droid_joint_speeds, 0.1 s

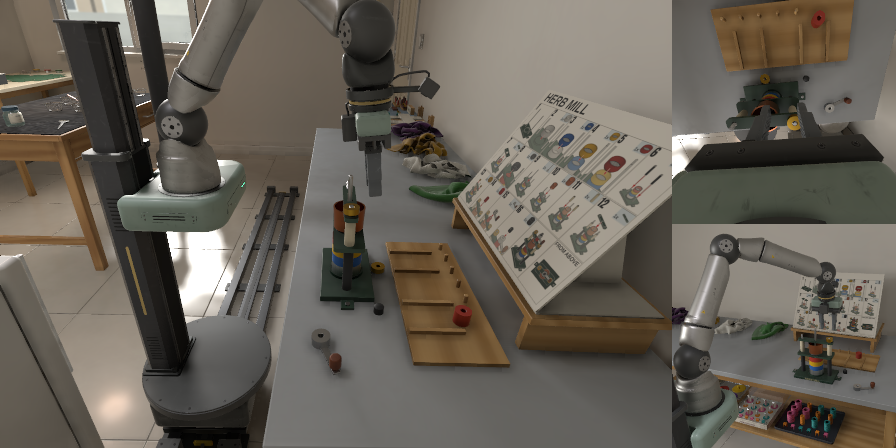R joints 4 29 -47 95 30 62 120, 471 -325 1017, 12 0 -99, 0 -100 0, 38. Torso joints 483. Base. Camera 398 -891 1240, 2 88 -47, 100 -1 3

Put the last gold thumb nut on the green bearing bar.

[0.48, 0.11, 0.60, -0.11, 0.13, 0.03, -1.69, 0.66, 0.000, 0.000, 0.000, 0.00]
